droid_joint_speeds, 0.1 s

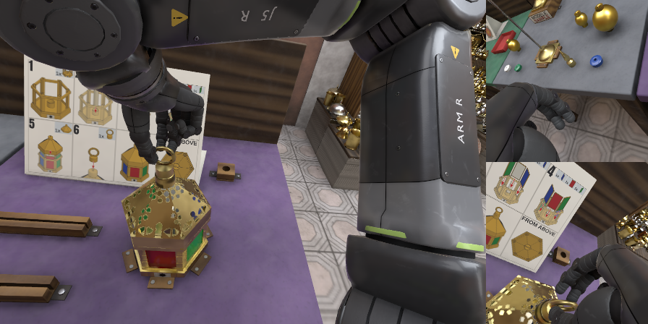R joints 157 35 -111 118 -74 108 -52, 414 -191 247, 0 0 -100, 52 -85 0, 13, tips 19 34 123, 24 64 126, 5 60 123, -10 40 66, -21 39 60. L joints 140 76 -102 112 86 -79 37, 494 361 204, 0 0 -100, -100 0 0, 48, tips 15 -15 125, 24 -78 126, 6 -78 125, -10 -41 66, -22 -39 59. Torso joints 151. Base. Head -46 30. Camera 164 -64 459, 48 -62 -62, -70 -70 15

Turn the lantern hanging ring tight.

[0.13, 0.03, 0.11, -0.21, 0.09, 0.20, -0.24, 0.78, -0.019, -0.040, 0.008, 0.000, 0.018, 0.000, 0.001, 0.037, 0.010, 0.000, 0.000, 0.000, 0.000, 0.000, 0.000, 0.00, 0.00, 0.00, 0.00, 0.00, 0.00, 0.00, 0.50, 0.000, 0.000, 0.000, 0.000, 0.000, 0.000, 0.000, 0.000, 0.000, 0.000, 0.000, 0.000, 0.000, 0.000, 0.000, 0.000, 0.000, 0.000, 0.00, 0.00, 0.00]
